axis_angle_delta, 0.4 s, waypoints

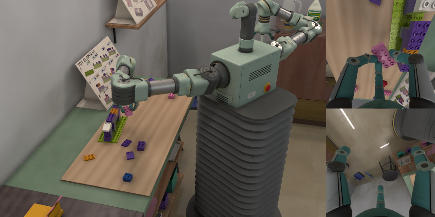R 261 -429 239, 0 0 -100, 37 93 0, 142, tips 0 -82 147, 71 41 147, -71 41 147. L 369 409 113, 1 1 -100, 27 96 1, 23, tips 0 30 146, 8 -11 142, -9 -11 142. Base. Camera -963 1225 1056, 68 -52 -52, -62 -78 -3

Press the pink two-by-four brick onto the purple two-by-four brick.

right position: 0.1 0.1 0.0
left position: 2.3 5.2 3.0; rotation: 0.02 0.01 1.00 35.9; gripper: 0.8; thumb: 0.0 -3.2 -1.6; index: 0.1 2.4 -0.7; middle: -0.2 2.2 -0.6
base: 0.0 0.0 0.0
